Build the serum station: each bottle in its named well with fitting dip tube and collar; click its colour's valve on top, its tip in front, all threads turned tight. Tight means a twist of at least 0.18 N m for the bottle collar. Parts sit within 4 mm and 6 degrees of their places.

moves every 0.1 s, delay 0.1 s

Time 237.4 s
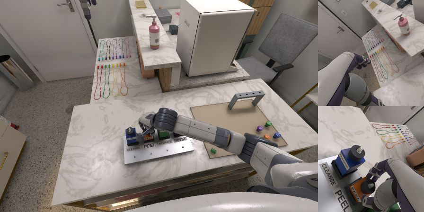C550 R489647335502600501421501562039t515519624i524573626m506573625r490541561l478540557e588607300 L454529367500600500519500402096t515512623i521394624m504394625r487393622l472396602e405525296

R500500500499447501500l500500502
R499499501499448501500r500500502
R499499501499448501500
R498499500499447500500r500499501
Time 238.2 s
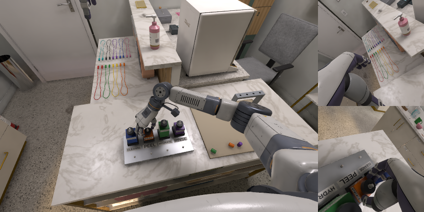C550 R488647335501600501432501427039t515520624i523573625m506573625r490540566l478539559e571593318 L454529367500600500519500402096t515512623i521394624m504394625r487393622l472396602e405525296

R500500499500455500500t500505500i500495500m500495500
R500500500500474500500
R500500500500491499500i500495500
Rt500504500i500495500m500495500
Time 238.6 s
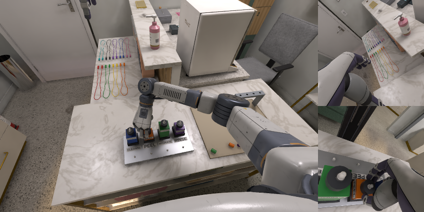C550 R488647334500600500476500403032t515523624i523570626m506570625r490540566l478539559e561590321 L454529367500600500519500402096t515512623i521394624m504394625r487393622l472396602e405525296

R501500500500500500500t500499500i500499500
Rm500495500
Rt500505499i500496499m500499499
R500500500500502500500t501514497i499492498m500496498r500500498l501500498
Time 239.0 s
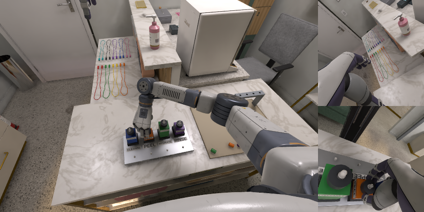C550 R488647334500600500478500403030t515523624i524569626m506566626r490540566l478539559e560590322 L454529367500600500519500402096t515512623i521394624m504394625r487393622l472396602e405525296

R500501501500519500500t502521495i499489497m500493497r500500497
R500500501500539500500t502523493i498488496m500491496l501500497
R501500501500552500500t503526492i498486496m500489496r500500497e546510486
R501500501500554500500t503528490i498484495m500487494r500500497l501500497
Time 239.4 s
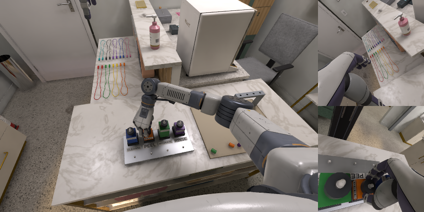C550 R489647335501600500445501416025t515526624i524567625m506566625r490540563l479539557e572593318 L454530367500600500519500402096t515512623i521394624m504394625r487393622l472396602e405525296

R501500501501554500500t504531488i498482494m499485494
R501500501501554501500t504533487r500500497l500500498
R500500501501553501500l500500498
R500500500500552501500i496482494m500485493r500501497l500500498e521520474
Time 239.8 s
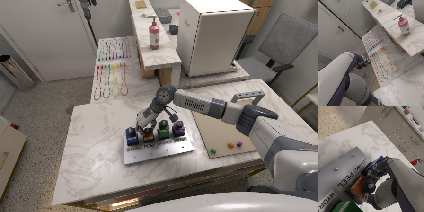C550 R489648335501600500405501469024t514527624i525567625m505566625r491540560l479539554e584596312 L454530367500600500519500402096t515512623i521394624m504394625r487393622l472396602e405525296

R500500500500551501500
R501501500500552500500e500531471
R501500501501553500500t505532487i497481494r499501499l500501499
R500501500501554500500
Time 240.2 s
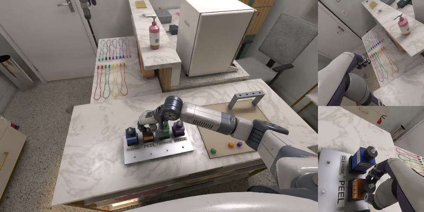C550 R489647335500600500412500548024t514527624i524567625m505566625r491541557l479539552e588608299 L454530367500600500519500402096t515512623i521394624m504394625r487393622l472396602e405525296

R500500501501555500500
R500501500500555499500r500501499l500501499
R501501500500554499500
R500501500501554499500t504529489i498483494m500486494e448519486
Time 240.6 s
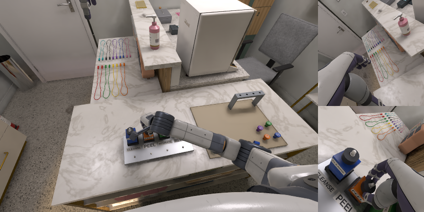C550 R489647335500600500461500592024t515527624i524567625m505566625r490542557l479540552e577619291 L454529367500600500519500402096t515512623i521394624m504394625r487393622l472396602e405525297

R500500500501539499500t502514497i499492498m500494498e462508496
Rt500499500i500501500m500501500r500499501l500499501
R501501501500488499500t500498500i499503500m500503500
R500501501500463499500t500497500i499505500m500505500
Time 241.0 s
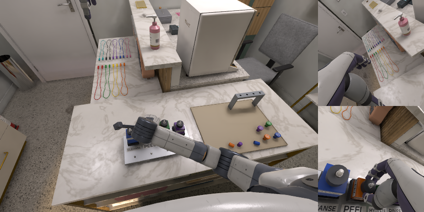C550 R489647335500600500512500599028t514525624i524568626m505567625r490542557l478540551e566623288 L454530367500600500519500402096t515512623i521394624m504394625r487393622l472396602e405525297

R500501501500448499500t500493500i500507500m500508500r500499502l501500502e550478519
R500501500499444499500i500505500m500506500r500499504l501499503
R500501500499444500500t500496500i500502500m501503500
R499501500499444501500t501500500r500500506l500499505
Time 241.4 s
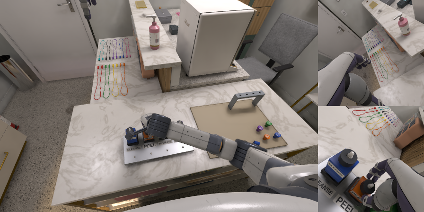C550 R489648335501600501453500588040t515519624i524574625m506574625r490540559l479540553e579616294 L454529367500600500519500402096t515512623i521394624m504394625r487393622l472396602e405525297

R499501500499445501500t500501500
R499500500499448501500
R499499500500459501500t500505500i500495500m500496500r500500502l500500502
R499499500500477501500
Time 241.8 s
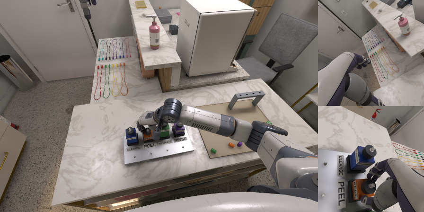C550 R489648335501600501405501531041t515519624i524574625m506574625r490540565l478539558e590602304 L454529367500600500519500402096t515512623i521394624m504394625r487393622l472396602e405525296

R500500500t500505500i500495500m500496500
Rt500504500i500495500m500496500
Rt500504500i500495500m500496500
Rt500499500i500499500m500496500
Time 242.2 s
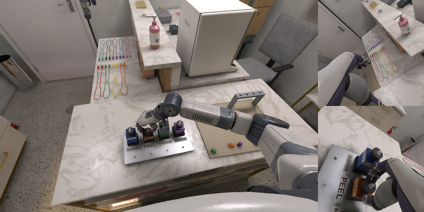C550 R489648335500600501401500512031t515524624i524569626m506569625r490540566l478539560e590599307 L454529367500600500519500402096t515512623i521394624m504394625r487393622l472396602e405525296

Rm500496500
Rm500498500
Rt501515497i499491498m500496498r500500499l501501499
R501500500500509500500t502523495i498487497m499492497r500500497l501501497
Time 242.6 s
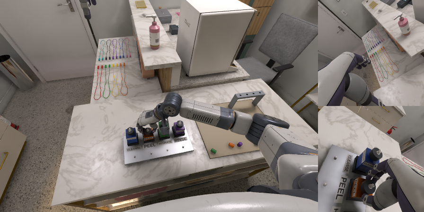C550 R489648335500600501401500512030t515522624i524568626m506566625r490540566l478539559e590599307 L454529367500600500519500402096t515512623i521394624m504394625r487393622l472396602e405525296

R501500500500526500500t501519495i499489497m499493497
R501500499500539500500t502521494i498488497m499491497r500500497l501500497
R500500500500544500500t503524493i498486496m500489496r500500497l500500498
R500500500500536501500t504525491i498485495m500488495l500500498
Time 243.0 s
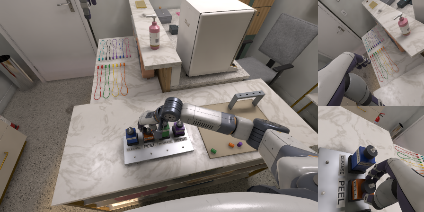C550 R489648335501600500412500548025t514526624i524567626m506566625r490540562l479540556e589606300 L454529367500600500519500402096t515512623i521394624m504394625r487393622l472396602e405525296

R500500501500519500500t504529489i497483494m500486494r500500497l500500498
Rt506531489i497483494l500501498
Rt507533487i497482494m499484493r500501497l500501498
R501500500501500500500l500501498
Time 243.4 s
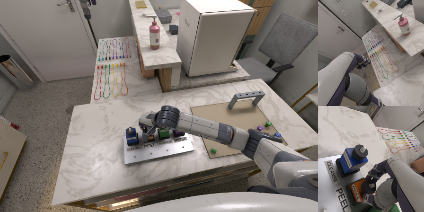C550 R489648335500600500427500568025t512526624i524566625m506565625r490540559l479540553e587609298 L454529367500600500519500402096t515512623i521394624m504394625r487393622l472396602e405525296

Rl500501498
Rr499501498
R500500501
hold
R500500501500503500500t508533487i496481494r500502499
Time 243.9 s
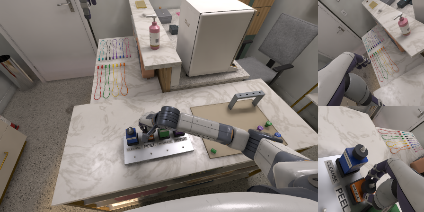C550 R489648335500600501427500568024t513526624i525566625m505565625r490542556l478541551e587609298 L454529367500600500519500402096t515512623i521394624m504394625r487393622l472396602e405525297

R500501500500515500500
R500501500500528500500
R500501500500535500500e475520487
R501500501500535500500
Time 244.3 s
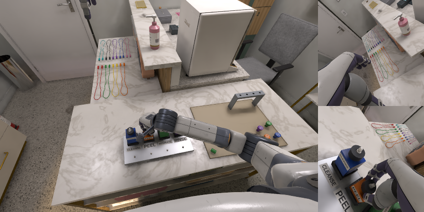C550 R489648335500600500441500580024t512526624i525566626m505566625r490543556l478541551e584613295 L454529367500600500519500402096t515512623i521394624m504394625r487393622l472396602e405525297

R501500501500523500500t513533487i496482493
R501500500500510500500
Rt517533487
R501500500500501499500
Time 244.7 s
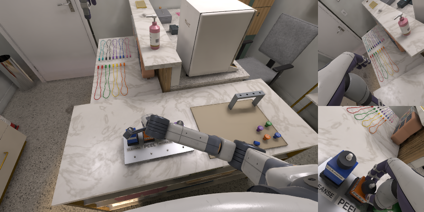C550 R489648335500600500470500595023t508527623i524565625m505565625r490543556l478541551e576618292 L454529367500600500519500402096t515512623i521394624m504394625r487393622l472396602e405525296

hold
Rt518533487i496481493
R500500500500500500500t514526491i497486495m500488495
R500500500500497500500t505509499i499495499m500496499
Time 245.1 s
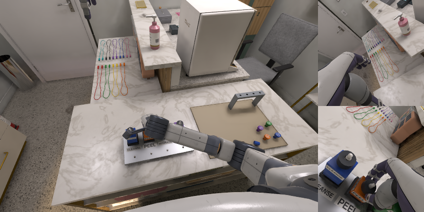C550 R489648335500600500470500595023t509527623i524565625m505565625r490543556l478541551e576618292 L454529367500600500519500402096t515512623i521394624m504394625r487393622l472396602e405525296

R500500500500494500500t499499500i500501500m500501500
Rt500497500i500503500m500503500
R499500500t500496500i500505500m500505500
R499500500500500500500t504489500i499512500m500513500r500498504l500499502
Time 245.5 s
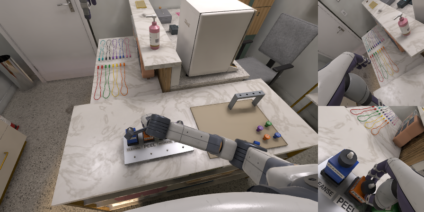C550 R489648335500600501465500594027t508524624i525567626m505567625r490543556l478541551e577617293 L454529367500600500519500402096t515512623i521394624m504394625r487393622l472396602e405525296

R499499500500499500500t505491500i499510500m501509500l501498505
R500494500t505495500i499506500r500498507l500499504
R500488499r500500504
R500486500i500499500r500500502l500500502
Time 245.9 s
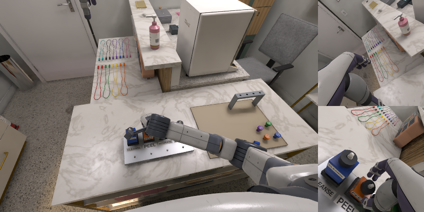C550 R489647335500600500464500593047t513515624i524578626m506577625r490541560l478540555e577617293 L454529367500600500519500402096t515512623i521394624m504394625r487393622l472396602e405525296

R500488500t501501501r500500502
R500493500
Rr500500502l500500502
Rr500500502
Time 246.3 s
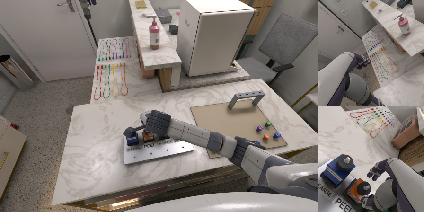C550 R489642335500600501464500593046t514516625i524577626m506577625r490541564l478540558e577616294 L454529367500600500519500402096t515512623i521394624m504394625r487393622l472396602e405525296

hold
Rl501500501
Rt500497500i499504501m500496499
Rt500488501i497514501m499480488
Rt501478500i495522500m499472472
Rt501476498i494523497m500473458
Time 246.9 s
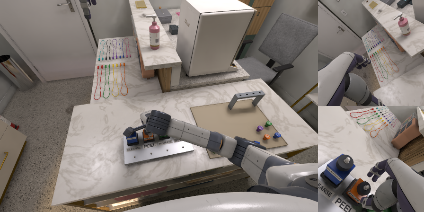C550 R489642335500600500464500593051t514509626i522587627m506564618r490541566l479540559e577616294 L454529367500600500519500402096t515512623i521394624m504394625r487393622l472396602e405525296

Rt500483497i494514497m501487464l500499501
Rt500491498m501495482
Rm500498493r500499500
Rm500500496
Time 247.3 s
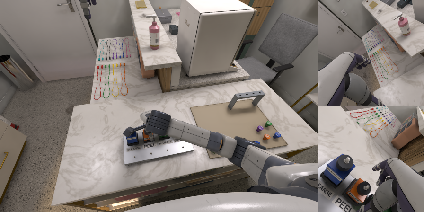C550 R489642335500600500464500593071t515488623i515605624m506544578r490541566l479539560e577616294 L454529367500600500519500402096t515512623i521394624m504394625r487393622l472396602e405525296

R500497500t500511502i500495502
R499485500500502499500i500489502
R500471500500504498500t500514501i500489501
R504462499499508495500t500510500i500488500e481491518
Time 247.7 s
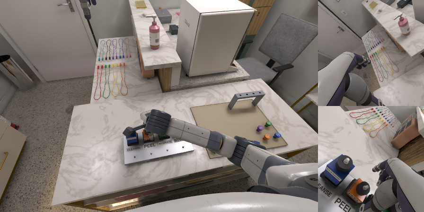C550 R489640335501600500465500594061t515496625i515600625m506544574r490540566l479539560e576616295 L454529367500600500519500402096t515512623i521394624m504394625r487393622l472396602e405525296

R511461499499513492500t500509499i500490499e478489520
R526471498499516491500t500510500i500489500e490492513
R541486496499516491500t500511500i500488500e512490508
R551499495499514492500t500511500i500487500e539470520
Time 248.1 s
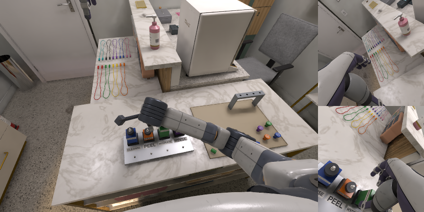C550 R497625334511599498483504599039t515510625i515583625m506544574r490540566l479539560e572612302 L454530367500600500519500402096t515512623i521394624m504394625r487393622l472396602e406525296

R554505496499513492500t500509500i500488500e551453527
R556507497499513492500t500509500i500495500e551451521
R554507496498513493500t500499500e545458509
R553508494498512493500t501507498i501490498m500500499l500501499e541466501
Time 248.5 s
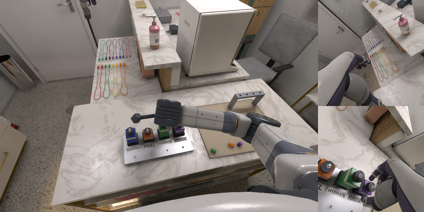C550 R515626332519598495500505600022t515520625i515571625m506544574r490540566l479539560e587598309 L454529367500600500519500402096t515512623i521394624m504394625r487393622l472396602e405525296

R553508494499512493500t500503500i500497500m500500501e538472494
R553508495499512493500t501513497i501489497m500500499r500500499e536477489
R553507496499512493500t499500501i499503501m500500501r500500501e533481484
R554508496499512493500r500500501l500499501e532485480
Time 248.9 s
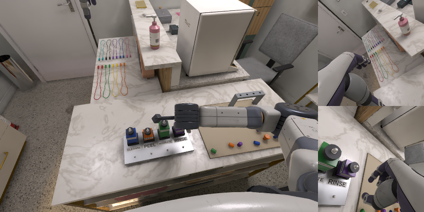C550 R541630329528595489520506598010t516529623i516564624m506544573r490540565l478540559e607584305 L454529367500600500519500402096t515512623i521394624m504394625r487393622l472396602e405525296

R553508495499512493500e531487477
R553507495499513493500t500498500e529486477
R553507495499512493500e526484476
R552508495499512493500e525483477
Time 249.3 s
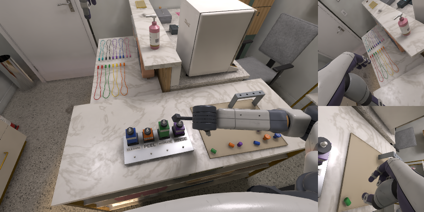C550 R563633327534592482538504593017t515524624i515569626m506544574r490540566l478539560e620578295 L454529367500600500519500402096t515512623i521394624m504394625r487393622l472396602e405525296

R552510496499512493500
R549517496499511493500
R545525497499510494500
R534536497499508495500
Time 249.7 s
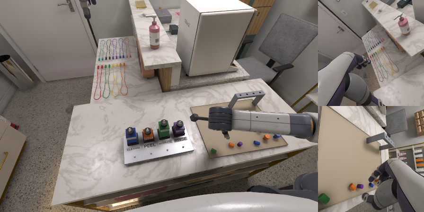C550 R581637325539589475551502586017t515524624i515569626m506544574r490540566l478539560e626573288 L454529367500600500519500402096t515512623i521394624m504394625r487393622l472396602e405525296

R522543498500505497500
R510540499
R503530500
R500517500
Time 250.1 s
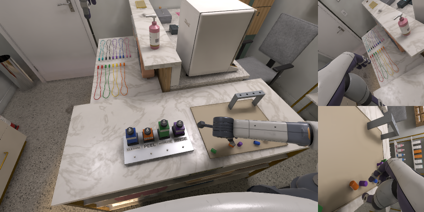C550 R592654323541587471558500582017t515524624i515569626m506544574r490540566l478539560e626577285 L454529367500600500519500402096t515512623i521394624m504394625r487393622l472396602e405524296

hold
hold
hold
R500506501500500499500
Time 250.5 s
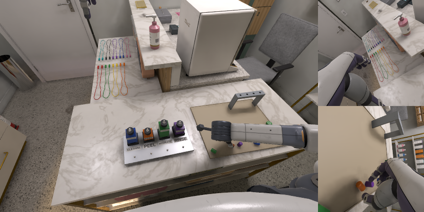C550 R592657323541587472558500582017t515524624i515569626m506544574r490540566l478539560e626578285 L454529367500600500519500402096t515512623i521394624m504394625r487393622l472396602e405525296

R500513502t500505500i500494500
R500516502
R500514501t500505500i500494500e496503504
R500508500t500504500i501494500e497501503
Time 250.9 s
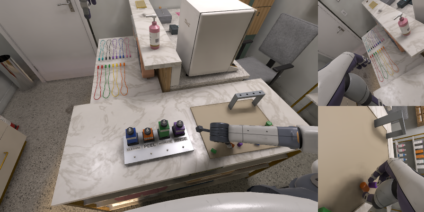C550 R592662324542586471558499582010t515528624i515564626m506544574r490540566l478539560e624580286 L454529367500600500519500402096t515512623i521394624m504394625r487393622l472396602e405524296

Rt500504500i501494500
Rt500504500i501494500
Rt500501500i500496499
Rt501507498i501490497m500500498r500501498l501501498
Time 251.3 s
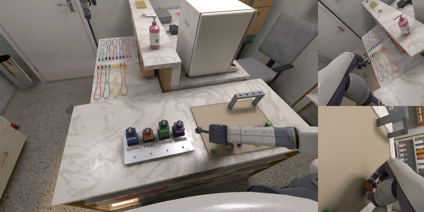C550 R592663324542586472558499582006t515531625i516561626m506544574r490540566l478539560e624581287 L454530367500600500519500402096t515512623i521394624m504394625r487393622l472396602e405525296

Rt501513495i502485494m500500497r500500497
Rt502516495i503484494m500500497r500500497l501501497
Rt502517495i503484494m500500497r500500497
R500498500500499500500m500500497r500500497l500500498
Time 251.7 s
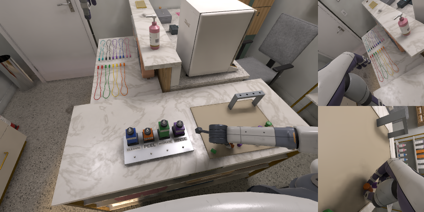C550 R592663324541586472558499582005t515531624i516558626m506544572r490540564l479540557e624581287 L454530367500600500519500402096t515512623i521394624m504394625r487393622l472396602e405525296

R500486500499499501500m500500497r500500497l500500498
R499472501499498502500m500500497r500500497l500500498
R493467501498495507500
R484471501496491511500m500500497r500501497l500501498
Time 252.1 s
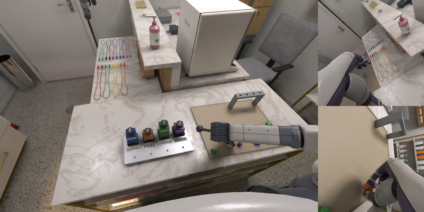C550 R592656324540587472555501583005t515531624i516558626m506544568r490540560l479540555e627575285 L454530367500600500519500402096t515512623i521394624m504394625r487393622l472396602e405525296

R477478502495488514500
R472484504495487515500m500500497l500501498
R470488504495488515500m500500497r499501498l500501498
R468489504495488515500
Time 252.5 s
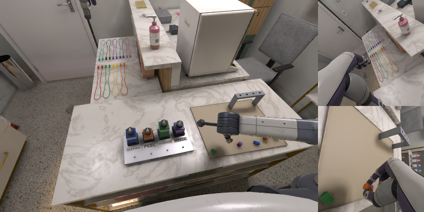C550 R581648325527592472539516591005t515531624i516558626m506544565r490541558l478541553e630570283 L454530367500600500519500402096t515512623i521394624m504394625r487393622l472396602e405525296

R469489504495488515500
R469489504495487515500m500501499r500502499
R469489504495487515500
R468489505495488515500
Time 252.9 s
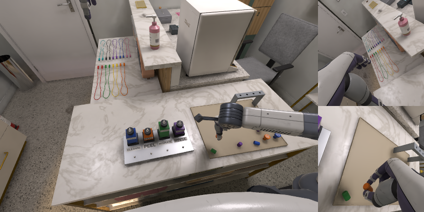C550 R570644326515594469521528594005t515531624i516558626m506545563r490542556l478542551e630568283 L454530367500600500519500402096t515512623i521394624m504394625r487393622l472396602e405525296

R468489505494488516500
R468489504494488516500
R469489504495488515500e497498507
R469490504495488515500
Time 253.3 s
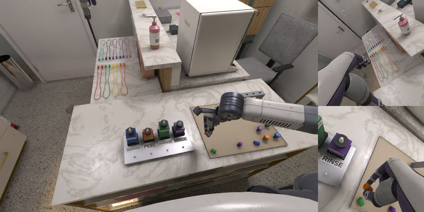C550 R554639328499593462494538592005t515531624i516558626m506545562r490543556l478542551e629568286 L454530367500600500519500402096t515512623i521394624m504394625r487393622l472396602e405525296

R469490505495487515500
R468490505495488515500
R468490505495488515500
R468490504495488516500
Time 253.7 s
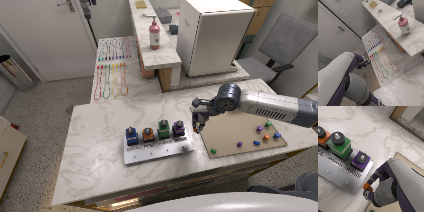C550 R541634330487588455470540587005t515531624i516558626m506545562r490543556l478542551e626570290 L454529367500600500519500402096t515512623i521394624m504394625r487393622l472396602e405525296

R469490505495488516500
R469490505495488515500
R468490505495488515500
R467490505495488515500
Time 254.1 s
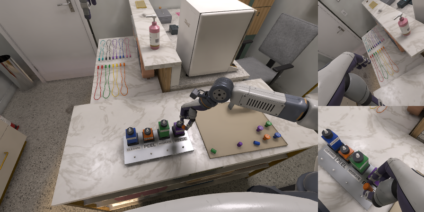C550 R527630332478581445447537576005t515531624i516558626m506545562r490543556l478542551e620575296 L454529367500600500519500402096t515512623i521394624m504394625r487393622l472396602e405525296

R468491504495488515500
R468491504495487515500
R468491504495487515500
R468491505495488515500e473516517
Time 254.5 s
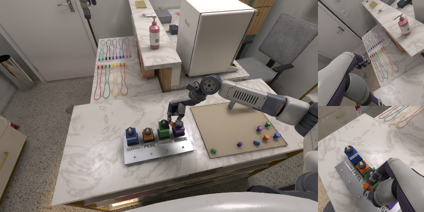C550 R514625333472571435427528562005t515531624i516558626m506545562r490543556l478542551e611582303 L454529367500600500519500402096t515512623i521394624m504394625r487393622l472396602e405525296

R467491505495488515500
R467493505495488515500
R466498504495488515500
R468506504495488514500
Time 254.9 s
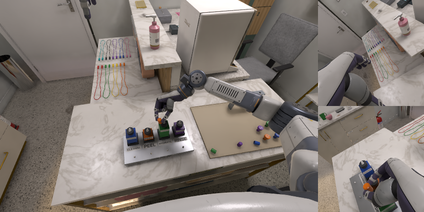C550 R500622335470560426413514547005t515531624i516558626m506545562r490543556l478542551e597589309 L454529367500600500519500402096t515512623i521394624m504394625r487393622l472396602e405525296

R472522503496490512500
R479536503497492510500
R488538501498496506500
R496530500499498502500
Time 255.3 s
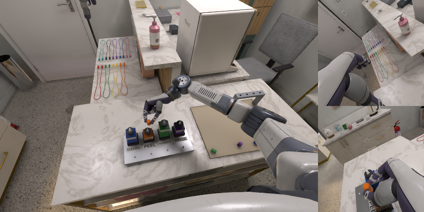C550 R490629336472551419406503535005t515531624i516558626m506545562r490543556l478542551e585597311 L454529367500600500519500402096t515512623i521394624m504394625r487393622l472396602e405525296

R500518499t503517495
hold
hold
hold
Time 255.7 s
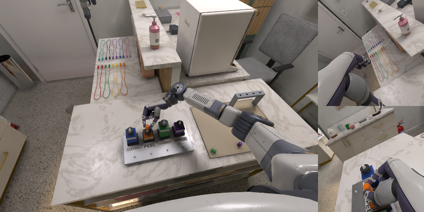C550 R489637336472550418406501533005t516531624i516558626m506545562r490543556l478542551e580601310 L454529367500600500519500402096t515512623i521394624m504394625r487393622l472396602e405525296

R499504501
R499509501
R499512501e496501500
R500511500e497500500
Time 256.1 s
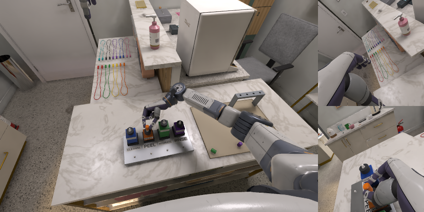C550 R489640336472550418406501533005t516532624i516558626m506545562r490543556l478542551e579601310 L454529367500600500519500402096t515512623i521394624m504394625r487393622l472396602e405525296

R500506500
hold
R500501500
hold
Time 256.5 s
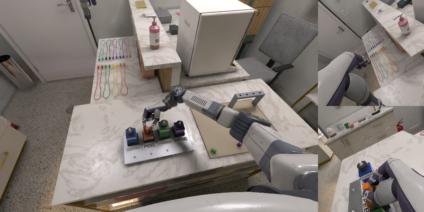C550 R489642336472550418406501533005t516532624i516558626m506545562r490543556l478542551e578601310 L454530367500600500519500402096t515512623i521394624m504394625r487393622l472396602e405525296

Rt501513496i501488496
Rt500504499i500496499
Rt500499500i500501500
Rt500497500i500503500
